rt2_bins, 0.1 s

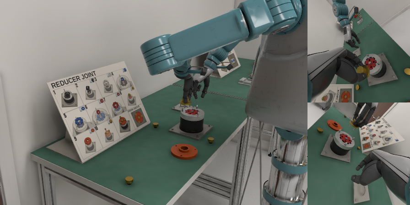R 491 -80 104, 0 0 -100, 26 97 0, 10, tips 16 29 124, 15 65 126, 7 43 74. L 403 117 162, 1 0 -100, -54 84 -1, 20, tips 15 -27 124, 24 -61 125, 6 -64 125. Base. Camera -364 1021 589, 68 -64 -36, -68 -73 3

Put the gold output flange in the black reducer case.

0 128 128 128 128 128 128 227 128 128 128 128 128 128 128 128 128 129 119 127 128 128 128 240 128 128 128 128 128 128 128 128 128 128 128 128
